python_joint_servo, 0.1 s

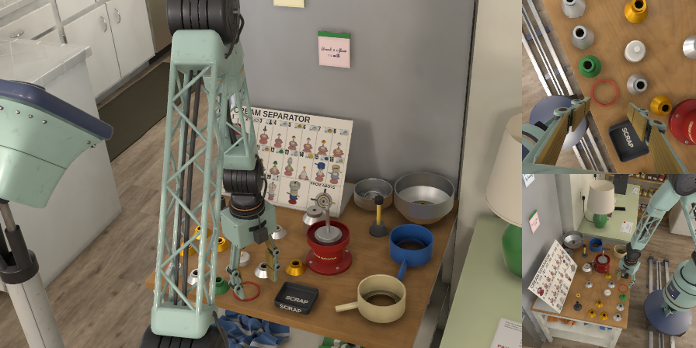R joints 15 32 137 0 11 -48, 525 -134 788, 0 0 -100, 53 -85 0, 92. Torso joints 24. Base. Camera -825 -172 1992, 84 0 -54, -6 -100 -8
arm.servo_j([0.265, 0.557, 2.398, 0.002, 0.186, -0.830])
arm.gripper.move(0.092)
torso.move(0.024)
base.move(0.000, 0.000, 0.000)

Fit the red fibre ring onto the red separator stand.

arm.servo_j([0.259, 0.558, 2.396, 0.002, 0.188, -0.815])
